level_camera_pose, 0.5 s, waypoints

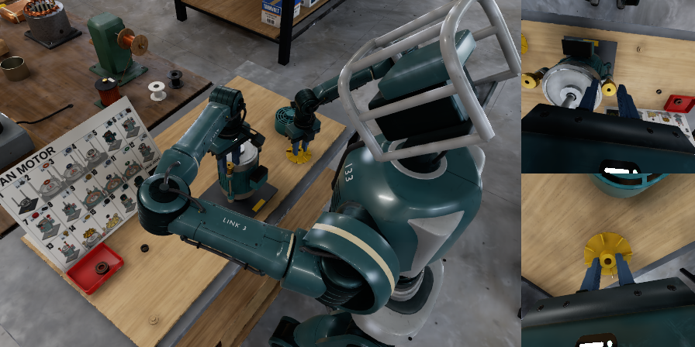R 158 941 918, 0 100 1, 85 -1 52, 27. L -62 749 672, 0 100 0, -69 0 -73, 34. Base. Camera 979, 2 76 65, 100 -3 0
R540735480500600501585499552027 L484687418500600500431500427034 B500500500

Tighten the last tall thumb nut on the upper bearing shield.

R540735480500600501585499552000 L484687418500600501541501409034
